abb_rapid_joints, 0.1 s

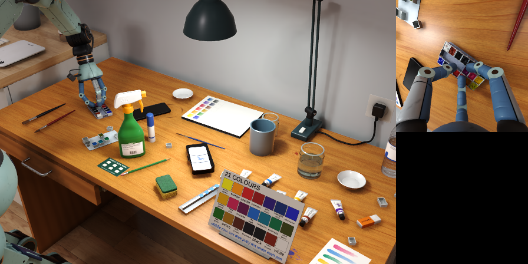R joints -14 54 79 -25 57 -34, 504 54 779, -17 -37 -91, 38 83 -41, 21, tips 0 -20 147, 16 9 145, -16 9 145. Torso joints 271. Base. Camera -486 -1078 1615, 68 47 -56, 56 -83 -1
MoveAbsJ [-14.1,54.5,79.4,-24.6,56.6,-34.2], vmax, fine, tool0;
g_MoveTo 21.3;
Set_thumb [0.0,-19.6,146.6];
Set_index [15.9,8.7,145.4];
Set_middle [-16.0,8.7,145.3];
Set_torso [271.2];
Set_base [0.0,0.0,0.0];

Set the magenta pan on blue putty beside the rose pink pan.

MoveAbsJ [-14.1,54.6,79.3,-24.6,56.6,-34.2], vmax, fine, tool0;
g_MoveTo 27.8;
Set_thumb [0.0,-19.8,146.6];
Set_index [19.6,11.7,147.0];
Set_middle [-19.3,12.2,147.5];
Set_base [-0.1,-0.1,0.0];
